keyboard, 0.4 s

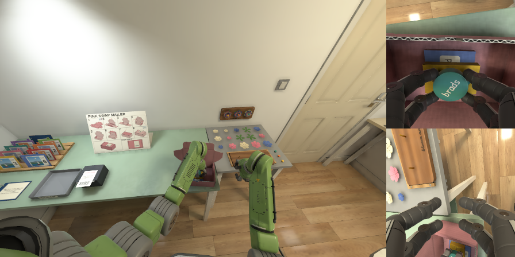R 259 650 385, 3 91 40, -6 41 -91, 23, tips 18 -20 147, 18 19 146, -18 19 146, -18 -20 146. L 25 754 437, 0 100 6, -100 0 6, 33, tips 19 24 146, 18 -25 145, -18 -24 146, -18 23 146. Base. Camera 799, 0 66 76, 100 0 0

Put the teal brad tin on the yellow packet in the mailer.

L> z3 thumb 1 9 2 index 0 -14 4 middle 0 -16 5 ring 0 14 4
